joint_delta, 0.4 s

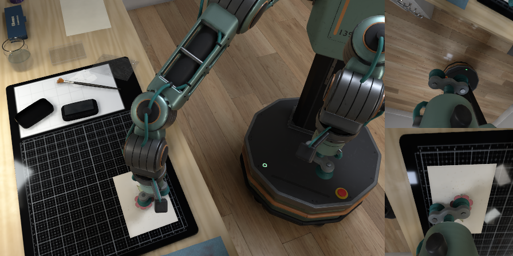R joints 113 4 -18 62 -24 -50 130, 677 -350 7, -1 0 -100, 85 -53 0, 0. L joints 134 -14 44 71 44 -58 144, 563 -48 187, 0 -2 -100, -62 -79 1, 40. Torso joints 515. Camera 992 -118 784, -55 -24 -80, -40 91 0

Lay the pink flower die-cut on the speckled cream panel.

R499501500500501502499540
